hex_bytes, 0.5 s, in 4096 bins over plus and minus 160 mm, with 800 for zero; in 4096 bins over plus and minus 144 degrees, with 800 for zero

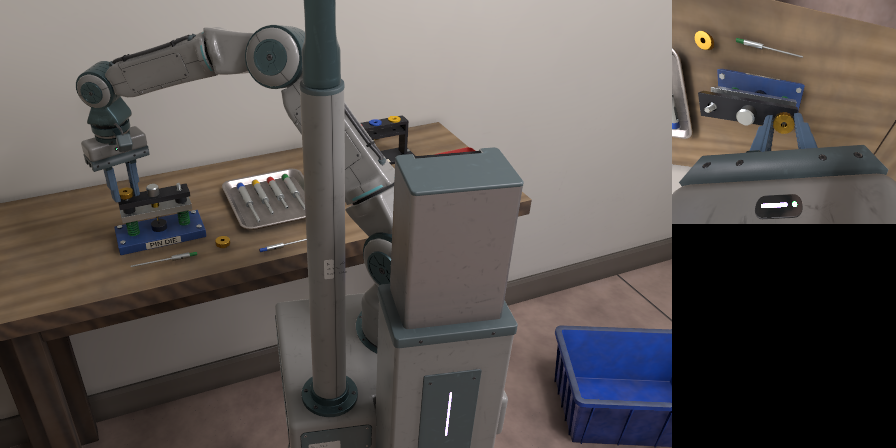R -425 689 1154, 1 100 -1, -80 0 -59, 29. Base. Camera 808, -1 56 83, 100 1 0

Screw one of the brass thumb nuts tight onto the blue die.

7FF7FF8047FE7FFB8DFFF800800800
